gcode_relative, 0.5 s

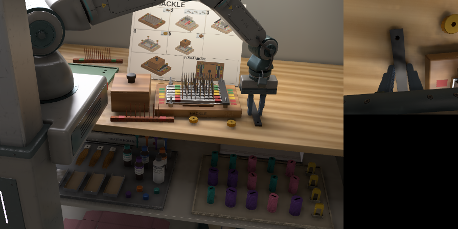R 415 -543 14, 0 0 -100, -16 99 0, 23. Base. Camera -883 -466 716, 86 13 -49, 16 -99 2

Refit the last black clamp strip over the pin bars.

G91 G1 X0.1 Y-0.1 Z23.9 A0.0 B0.0 C0.0 S0.0
